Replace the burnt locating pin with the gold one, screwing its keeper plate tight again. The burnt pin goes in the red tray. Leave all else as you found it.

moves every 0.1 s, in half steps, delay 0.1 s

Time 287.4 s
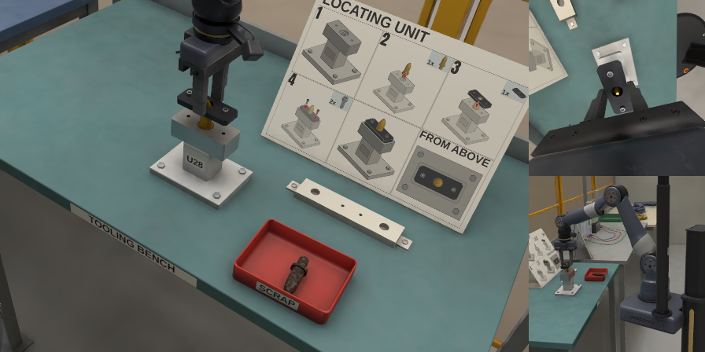C542 R493645449500600500448500415039e438550398

R498520499
R498516499
R498514499
R498512499
R498508499
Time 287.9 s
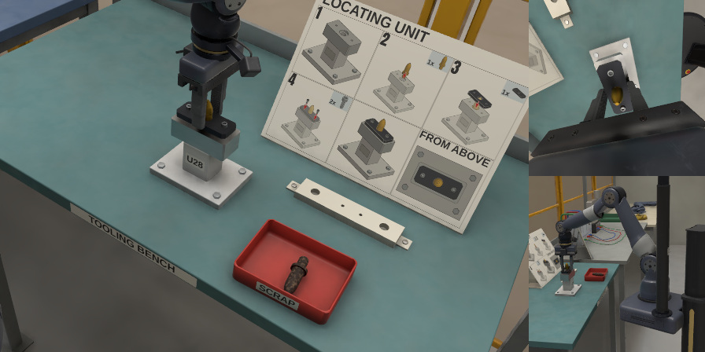C542 R493650449500600500448500415039e439551399

R498506499
R498508499
hold
hold
R500498500
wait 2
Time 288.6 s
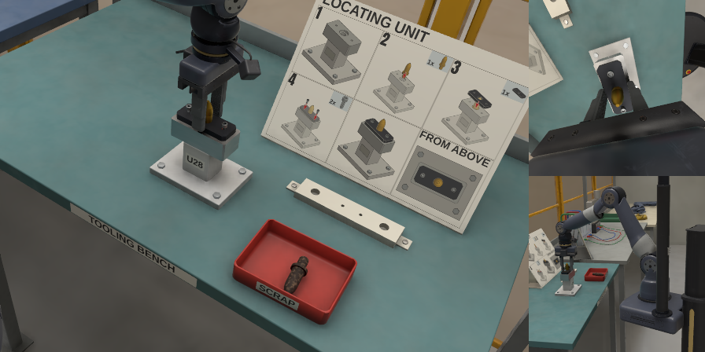C542 R493650449500600500448500415039e439551399

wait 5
R499498497500500500511
hold
hold
hold
R498498499
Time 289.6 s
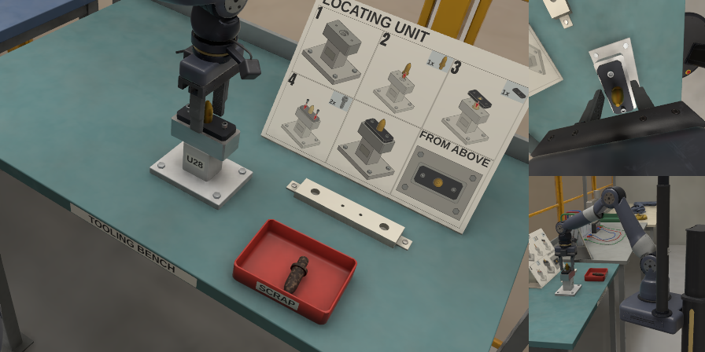C542 R493650449500600499448500415050e439551399

R498492499
R501488494
R517490485
R531496477502498501474
R533500478502492501500
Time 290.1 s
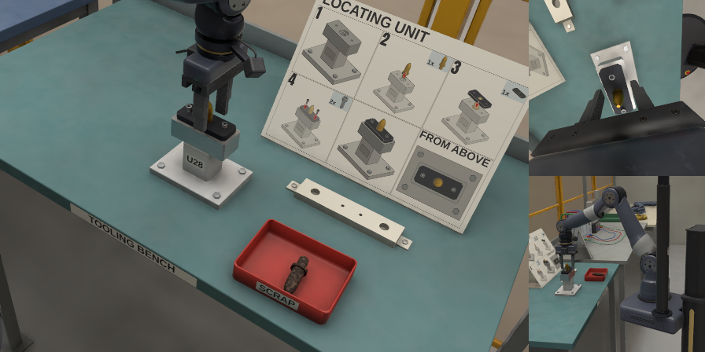C542 R498648446499600500449500414045e440551398

R525500483501480498467
R514500490501446498500
R503498495500414500500
R499498497500400500500
R498498499501404498500
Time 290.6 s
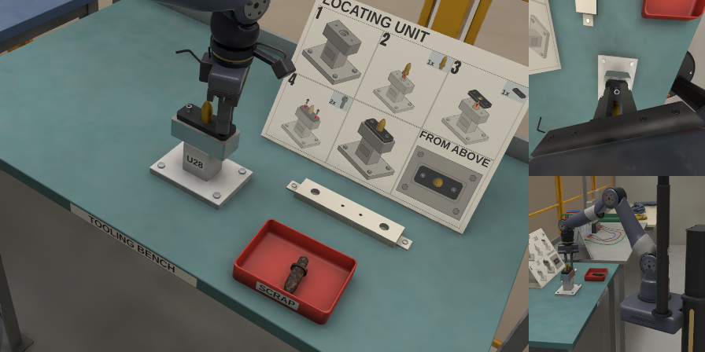C542 R500648444500600500513500401017e442552397

R498500499501424498500
R499498497500448500483
R499498497500474500500
hold
hold
